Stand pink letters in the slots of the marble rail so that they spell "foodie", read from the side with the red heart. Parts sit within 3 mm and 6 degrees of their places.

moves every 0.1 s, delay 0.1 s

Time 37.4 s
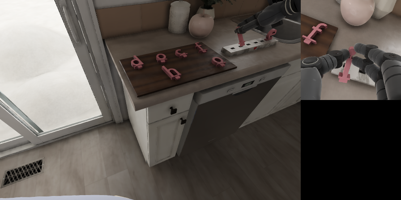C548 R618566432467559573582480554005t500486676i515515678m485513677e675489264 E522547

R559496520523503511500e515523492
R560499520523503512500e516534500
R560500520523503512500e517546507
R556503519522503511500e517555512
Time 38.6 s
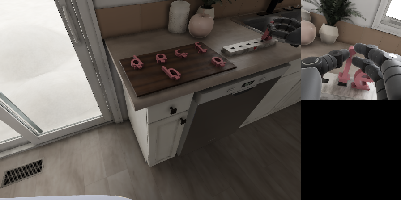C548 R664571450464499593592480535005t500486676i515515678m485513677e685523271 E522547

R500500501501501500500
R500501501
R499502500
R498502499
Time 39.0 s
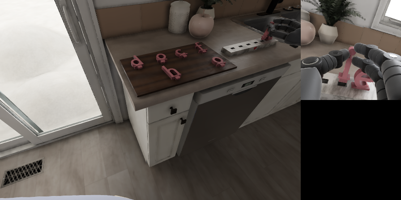C548 R664572450465498594592480534005t500486676i515515678m485513677e685524271 E522547

R498502499e498503506
R499502499
R498502500
R498502500
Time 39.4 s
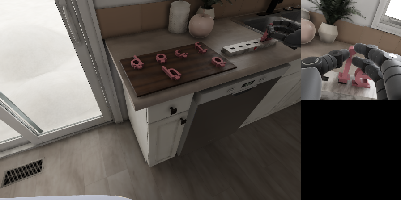C548 R665574450465498594592480534005t500486676i515515678m485513677e685524272 E522547

R498503499502500500500
R498503497503500500500e499509506
R498505496503500500500e498508509
R498503497504499500500e497509510
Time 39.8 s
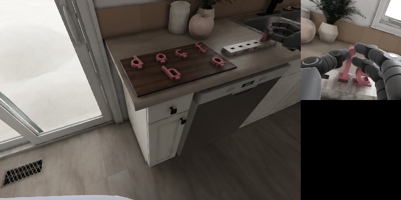C548 R664575450465495594592479533005t500486676i515515678m485513677e684526273 E522547

R499504498e498510508
R499502499e499509506
R499500499e499506504
hold
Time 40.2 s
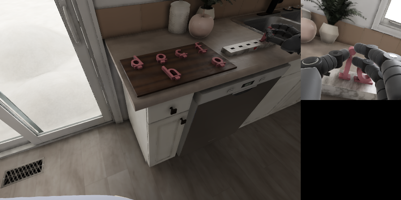C548 R664577449464493593592478534005t500486676i515515678m485513677e684527275 E522547

hold
Rt500504499i500494498m500498500
R499499499t500501500i500498500m500499500
R499498496t500499500i500501500m500501500
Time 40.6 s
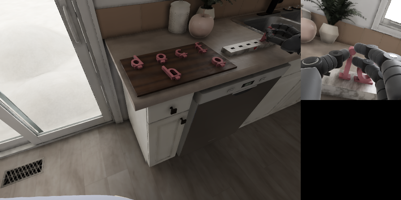C548 R664577449464492593592478533005t500486676i515516678m485513677e684527275 E522547

R500498490499500501500t500498500i500502500m500502500
R500495476497500504500t500497499i500503499m500503499e511500476
R496491465493499508500t500495500i500504500m500505500e518501458
R479488470484497517500t500486501i500512500m500513501e519506454
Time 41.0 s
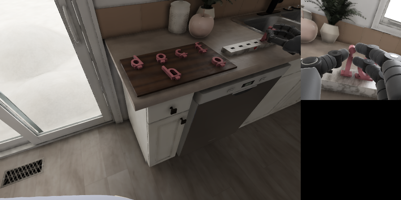C548 R665577444465493593592481534010t500484676i515518678m485515677e686526269 E522547

R460487482476495525500t500487501m500512501e512502467
R448487490471494529500i500508500m500510501e506499480
R446487492470495530500t500496500
R446488491469498530500t500498500
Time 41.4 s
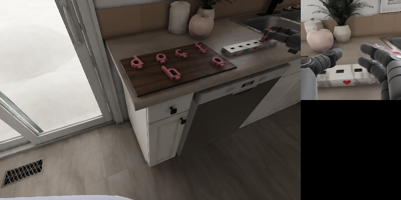C548 R651573436459509591590523538034t500471677i515528678m485527678e692526254 E522547

R446487491468500529500
R446486490467503527500e492476509
R447487491467505526500e489474514
R447487492467508524500
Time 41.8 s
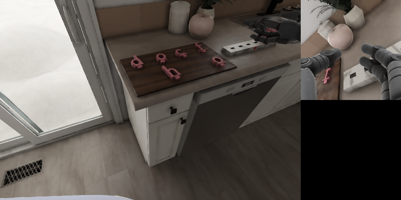C548 R626569431451532581565575510038t500469677i515529678m485529678e689515256 E522547

R446489492466511523500
R446488492466514522500
R446488491466516520500e479472528
R446488491466518518500e475469532
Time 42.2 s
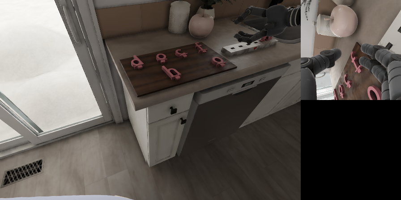C548 R606565428450549571538587467038t500469677i515530678m485529678e684508263 E522547

R445488492466521517500e472470535
R445491492467523516500e469474537
R444494492468524515500e466476539
R443498492469526513500
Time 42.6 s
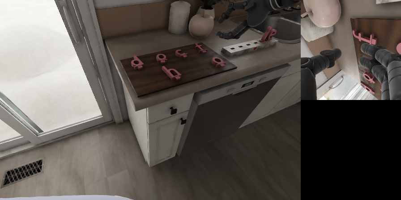C548 R582561423454570555494560420038t500469677i515530678m485529678e670493280 E522547

R440501491469528512500
R438506490470530511500
R438509491471531510500e455491547
R437511491472533508500
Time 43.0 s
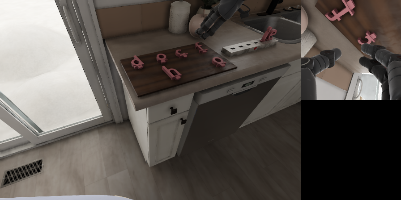C548 R557564419460583539451517415038t500469677i515530678m485529678e653488298 E522547

R436511490473535505500
R436511490475536503500
R438511490478536501500e437491541
R438512490479538499500e431488537
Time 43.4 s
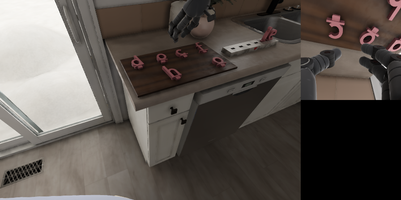C548 R532569414470592524415485450038t500469677i515530678m485529678e629485316 E522547

R437511490481539497500e426494538
R438511490484539495500e426501536
R440511491487538494500e425504532
R444512491489537493500e424505527
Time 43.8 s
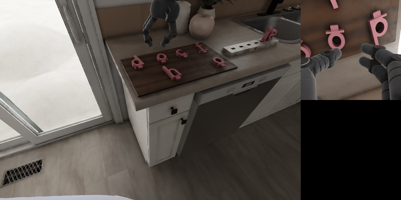C548 R509574411483598513402483501038t500469677i515530678m485529678e606483328 E522547

R447514491490534493500e422497517
R454517492492530493500e427495510
R468522494495521495500e445495504
R482522496497512497500e466497501
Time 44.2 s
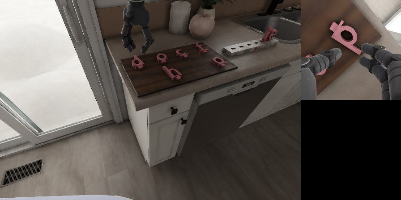C548 R488580407497600503414496551038t500469677i515530678m485529678e575482335 E522547

R494512498499505499500e485498500
hold
R501499499
hold
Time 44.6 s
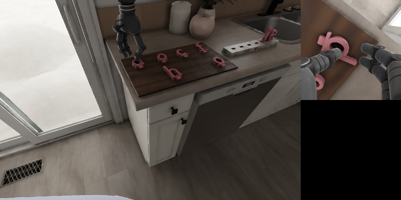C548 R484586406500600500420500560038t500469677i515530678m485529678e566480335 E522547

hold
hold
R500499499
R501499498
hold
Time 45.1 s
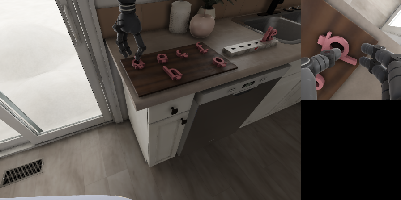C548 R484586406500600500420500560038t500469677i515530678m485529678e566480335 E522547

hold
hold
Rt500505500i500495500m500495500
R501501498e499498499
R502503496t500505500i500495500e500496498
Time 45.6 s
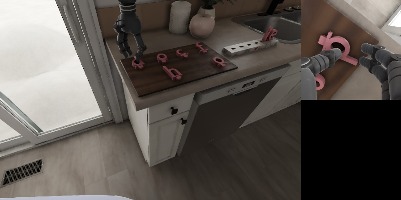C548 R484586406500600500420500560036t500470677i515529678m485528678e567480335 E522547

R502503495t500505500i500495500m500495500e500495497
R502503496t500505500i500495500m500495500e501496498
R502503496t500505500i500495500m500495500
R502503496t500505500i500495500m500495500
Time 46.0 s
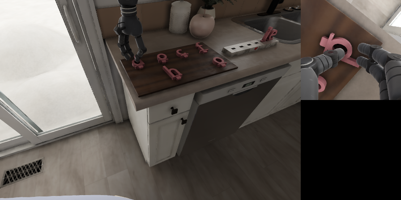C548 R485588404500600500420500560023t500476677i515522678m485522678e567478333 E522547

R501503498t500505500i500495500m500495500
R500502499t500505500i500495500m500495500
R500503499t500505500i500495500m500495500
R500503499t500505500i500495500m500495500
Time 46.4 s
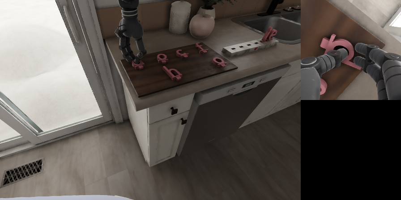C548 R485590404500600500420500560012t500482677i515517678m485517678e568479334 E522547

R500503499t500505500i500495500m500495500
R499503499500499500500t500499500i500495500m500499500
Rt500502499i500499499m500498499
Rt500505498i500497498m500495498
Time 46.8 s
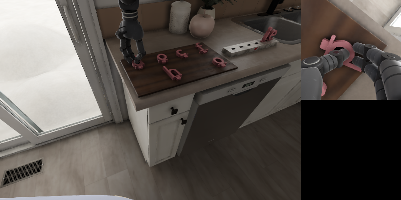C548 R486591404500600500420500560005t500486677i515513679m485513679e568479334 E522547

R500501499t500510496i500495497m500493497
Rt500510496i500493497m500492497
R499499499
R499495499
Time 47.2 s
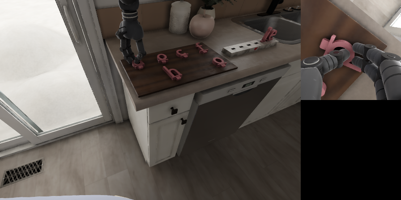C548 R486591404500600500419500559003t500487676i515512678m485512678e568479334 E522547

R501486500
R507472501502500501500
R517465504504501502500e521483487
R536472508508501504500e546486485
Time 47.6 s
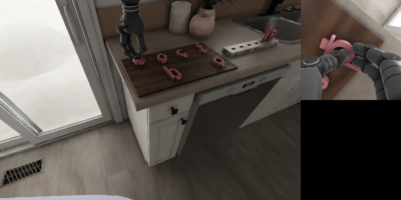C548 R488584404499600502420498559003t500487676i515512678m485512678e570477332 E522547

R550484513512501506500e568495484
R558489515514501508500e579501481
R559490514514501508500
R558490513515501507500
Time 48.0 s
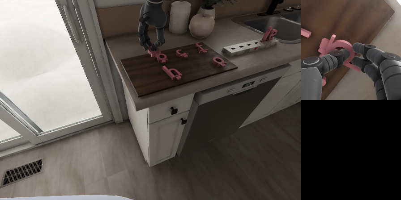C548 R508577411490598519421481559003t500487676i515512678m485512678e594472325 E522547

R557491513515501507500e573512473
R557492513514501507500e571515470
R558492513514501507500e569519468
R559493513515501507500e568524466
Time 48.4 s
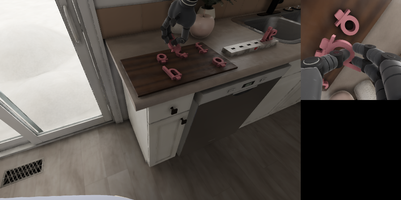C548 R536573418480589542426458553003t500487676i515512678m485512678e632478310 E522547

R558493512515501507500e564527464
R558494512515501507500e562531462
R558494512515501508500e559534460
R559494512515500508500e555537460
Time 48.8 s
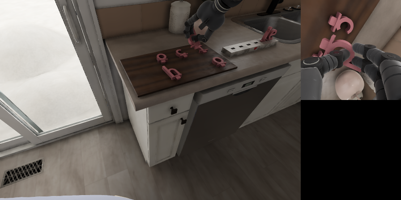C548 R557571424473577557431443544003t500487676i515512678m485512678e651486299 E522547

R559495511514500507500e551541460
R559495511515501507500e547543459
R558497511515501507500e542544460
R558497511515501507500e537544462
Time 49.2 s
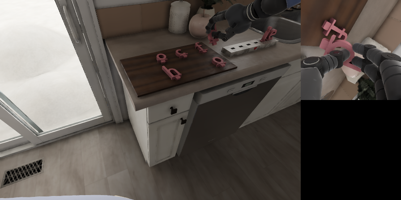C548 R583569429466561572438428532003t500487676i515512678m485512678e672501282 E522547

R558497511515501508500e532544464
R558497510515501508500e528544466
R559498511516501507500e524544469
R558498511516501507500e519544475
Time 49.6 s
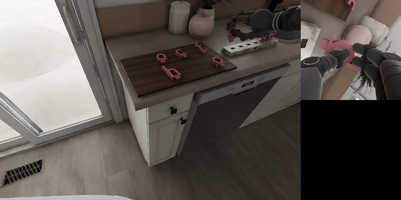C548 R611568435462538584448416514003t500487676i515512678m485512678e688522264 E522547

R558500511515501508500e515541479
R559500511515501508500e512541483
R558501511516501508500e508538490
R556504511516501507500
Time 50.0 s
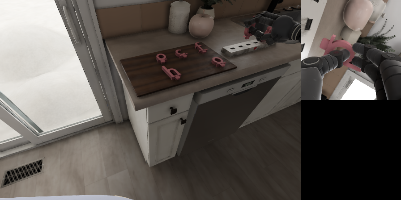C548 R636568440460516590458409497003t500487676i515512678m485512678e693536256 E522547

R550508511514501506500
R534516509510500505500
R517519506506500503500
R504512504
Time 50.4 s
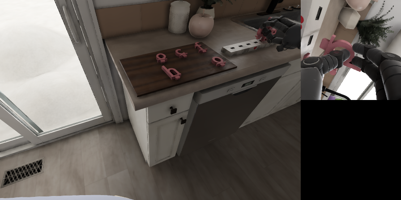C548 R652573444460501592464408485003t500487676i515512678m485512678e693546256 E522547

R499502501502501501500
hold
hold
hold
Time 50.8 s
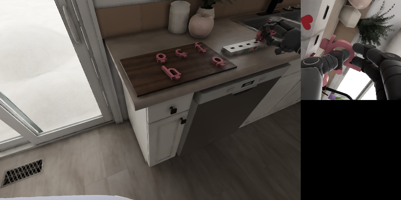C548 R653574444461498592464408483003t500487676i515512678m485512678e693550257 E522547

hold
R497498500
R497498500
R497498500
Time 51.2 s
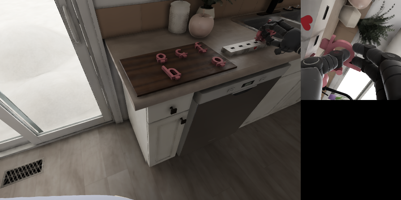C548 R652574444461498592465408483003t500487676i515512678m485512678e693550258 E522547

hold
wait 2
R499500500
R500501502501500499500e499501506
R500502502
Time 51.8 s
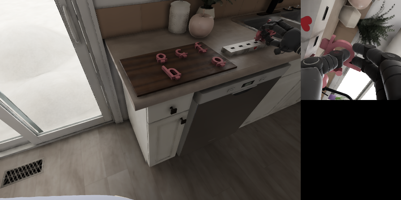C548 R652575445461498592464408483003t500487676i515512678m485512678e693550258 E522547

R499502500501500499500
R499503499
R499502499
R498502500
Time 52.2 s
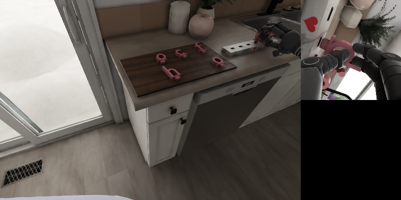C548 R652577445461498592463409482003t500487676i515512678m485512678e693551259 E522547

R498502499
R499502499
R499503499
R498503500
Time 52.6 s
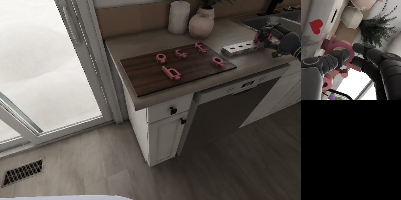C548 R652579445461498592463409482003t500487676i515512678m485512678e693552259 E522547

R498504500
R499503499
R499503499
R499501499
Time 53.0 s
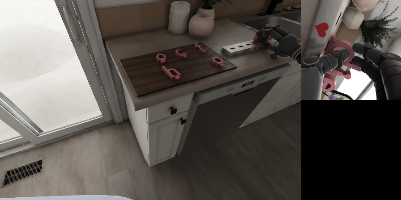C548 R652581445461498592463409482003t500487676i515512678m485512678e693553259 E522547

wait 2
Rt500507497i500494498
R499499498t500503499i500497499m500497499
R499499496t500499500i500501500m500501500
R501497491t500498500i500502500m500502500
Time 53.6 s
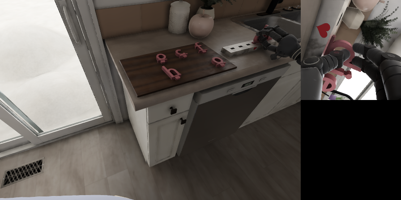C548 R653581445461497592463409482003t500487676i515513678m485513678e693554259 E522547

R503492478498500499500t500497500i500503500m500503500
R502487467495501499500t500496500i500504500m500504500e510484469
R488487470488503498500t500491500i500509500m500509500
R471492480481504497500t500486500i500514500m500514500
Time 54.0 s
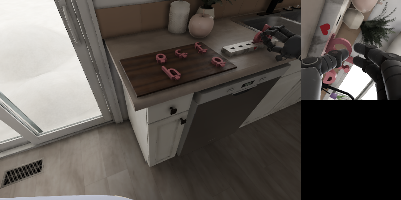C548 R654579437462501592463408485009t500484676i515515678m485516678e695550250 E522547

R461496487477505496500t500488500
R461497488476505496500
R462496489476505496500e491457515
R461496489475505496500e486453525
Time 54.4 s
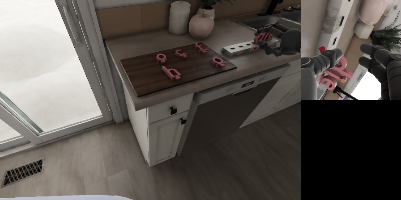C548 R639579429470532590459411518036t500470676i515529678m485529678e694532249 E522547

R460496489475506496500t500499500e482453532
R461496490475506496500e477453538
R461497490475505496500e471451544
R460497490475506496500
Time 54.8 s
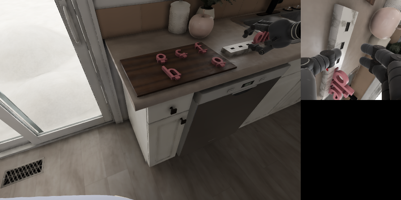C548 R626579425478558578458422546038t500469676i515529678m485530678e689517259 E522547

R460497491475506495500
R460498491475506495500
R460498491475506496500
R460498491476506496500e447465553
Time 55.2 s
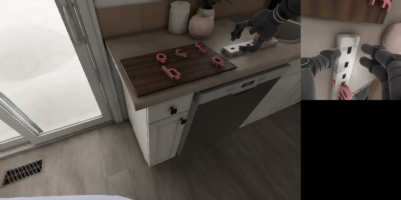C548 R610579420487582555459445572038t500469676i515529678m485530678e674499278 E522547

R460499491476506496500e443468553
R460499491475506496500
R461502492476505496500
R462506493477505497500
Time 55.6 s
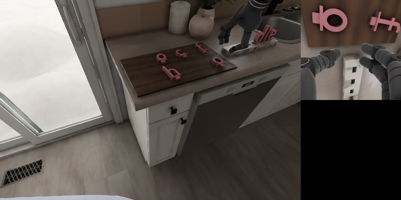C548 R596579415495597526464474590038t500469676i515529678m485530678e652486298 E522547

R470514494483504497500e448493538
R481520496489503498500e463494524
R491514497e480497513
R496504499498500500500
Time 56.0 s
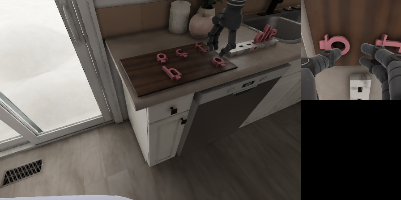C548 R584586411501600501469499595038t500469676i515529678m485530678e631481313 E522547

hold
hold
R498500500t500504500i500496500m500495500
R499501498i500495500e500501501
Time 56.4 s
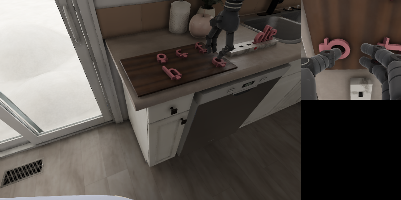C548 R584586411500600500469500595038t500469676i515529678m485530678e630481313 E522547

R500502497t500504500m500495500e499497499
R500503496t500504500i500495500m500495500e499496498
R499503496t500504500i500495500m500495500e499497498
R500503496500501500500t500504500m500495500e501499498
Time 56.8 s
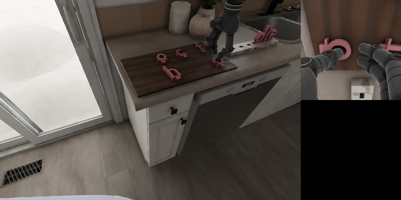C548 R584588410500600500469500595027t500474676i515524678m485524678e630479312 E522547

R500503497t500504500i500495500m500495500
R500503498t500504500i500495500m500495500
R499503499t500504500i500495500m500495500
R499503499t500504500i500495500m500495500
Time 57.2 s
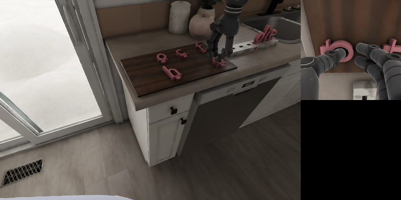C548 R584590409500600500470500595018t500478676i515519678m485518678e630479312 E522547

R499503499t500504500i500495500m500495500
R499503499t500504500i500495500m500494500
R498502499t500504500i500495500m500494500
R498501499t500504500i500495500m500495500
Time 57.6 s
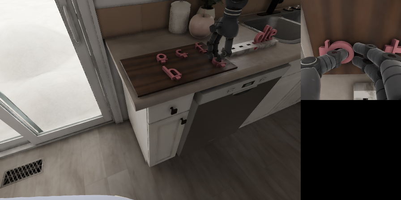C548 R584591409500600500470500595007t500483676i515513678m485512678e631480312 E522547

Rt500499500i500498500m500500499
R499502499500501501500t500503498i500498498m500497498
Rt500507497i500495497m500494497
R499502499500500500500t500510496i500493497m500492497
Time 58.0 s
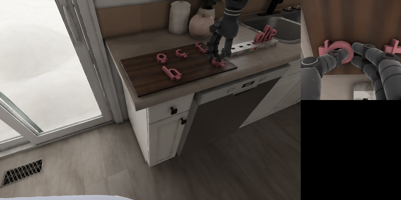C548 R585591409500600500470500595005t500483676i515511678m485511678e631480312 E522547

R498500500
R498497500i500494498
R499490500
R503474501503500501500
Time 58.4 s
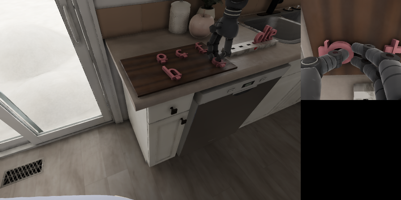C548 R584591409500600500470500595003t500485676i515510678m485510678e631480312 E522547

R507462504507500502500e510486482
R516465510513499505500
R524477516519499507500
R531485518523499509500
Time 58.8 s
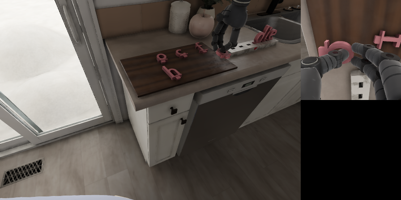C548 R588579412496599510470489595003t500485676i515510678m485510678e637476304 E522547

R531487518525499509500
R530487516525499509500e559532453
R529488515525498509500e555536453
R530489514525498509500e552542454
